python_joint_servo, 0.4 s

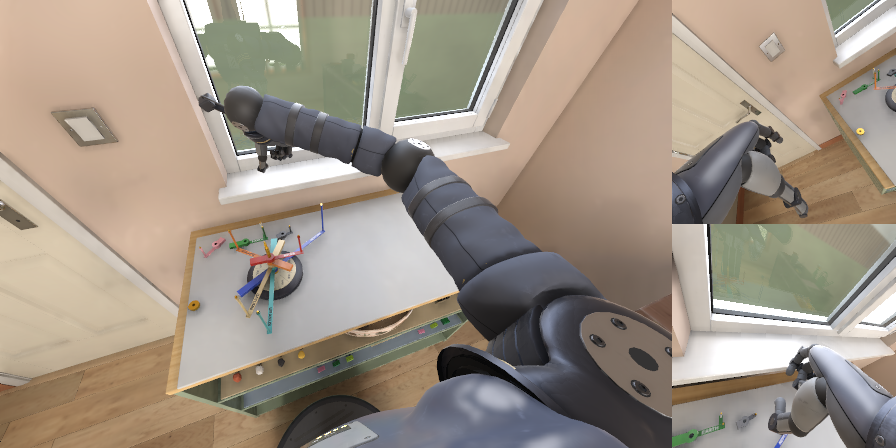R joints 88 18 -74 73 43 -97 95, 697 -111 295, 16 14 -98, 72 -70 2, 21, tips 17 22 107, 17 73 107, 7 44 74, -10 41 66, -21 39 60. L joints 39 85 -1 121 86 -94 31, 419 396 388, 0 0 -100, -100 0 0, 63, tips 15 8 124, 15 -97 125, 6 -44 74, -10 -40 66, -21 -39 60. Torso joints 715. Base. Head -26 46. Camera 123 -34 627, 63 -30 -72, -43 -90 0
right.servo_j([1.527, 0.313, -1.285, 1.281, 0.759, -1.689, 1.653])
right.gripper.move(0.021)
right.move_thumb(0.017, 0.022, 0.107)
right.move_index(0.017, 0.073, 0.107)
right.move_middle(0.007, 0.044, 0.074)
right.move_ring(-0.010, 0.041, 0.066)
right.move_little(-0.021, 0.039, 0.060)
left.servo_j([0.678, 1.476, -0.016, 2.114, 1.498, -1.634, 0.546])
left.gripper.move(0.063)
left.move_thumb(0.015, 0.008, 0.124)
left.move_index(0.015, -0.097, 0.125)
left.move_middle(0.006, -0.044, 0.074)
left.move_ring(-0.010, -0.040, 0.066)
left.move_little(-0.021, -0.039, 0.060)
torso.move(0.715)
base.move(0.000, 0.000, 0.000)
head.move(-0.449, 0.801)

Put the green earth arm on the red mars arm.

right.servo_j([1.534, 0.314, -1.287, 1.282, 0.765, -1.691, 1.653])
right.gripper.move(0.022)
right.move_ring(-0.010, 0.041, 0.067)
right.move_little(-0.021, 0.039, 0.059)
left.servo_j([0.885, 1.228, -0.311, 2.139, 1.285, -1.679, 0.658])
left.gripper.move(0.042)
left.move_thumb(0.015, -0.005, 0.124)
left.move_index(0.015, -0.077, 0.125)
left.move_middle(0.006, -0.043, 0.075)
left.move_ring(-0.010, -0.041, 0.066)
torso.move(0.712)
head.move(-0.452, 0.801)
